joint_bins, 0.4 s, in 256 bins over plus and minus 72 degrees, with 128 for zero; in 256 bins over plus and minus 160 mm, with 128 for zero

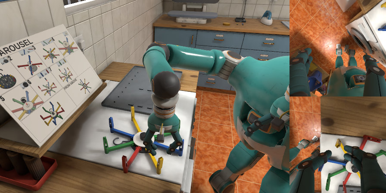R joints 123 52 -76 90 -77 95 -76, 533 -87 105, 0 -1 -100, 78 -62 0, 30, tips 0 -24 146, 12 23 147, -12 23 147. L joints 118 64 -43 124 -58 112 6, 346 136 206, 0 0 -100, 0 -100 0, 126, tips 0 75 145, 12 -74 147, -12 -74 147. Torso joints 381. Base. Camera 807 272 589, -43 -73 -54, -86 51 -1

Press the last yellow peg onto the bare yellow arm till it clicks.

128 128 128 127 128 128 128 61 128 128 128 128 128 128 128 128 128 128 128 128 128 128 128 128 255 128 128 128 128 128 128 128 128 128 128 128 128 128
